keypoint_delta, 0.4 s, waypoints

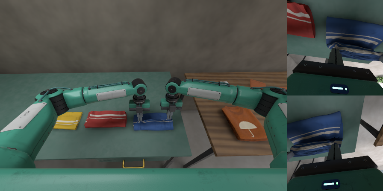R 151 609 342, 0 95 -32, 100 0 1, 2. L -22 612 335, 1 95 -32, 100 -1 1, 3. Base. Head 0 50. Camera 1504, 0 77 64, 100 0 0

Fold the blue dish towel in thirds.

R500525552506480455497480455 L499524550502480457493480457 B500500500 E500500
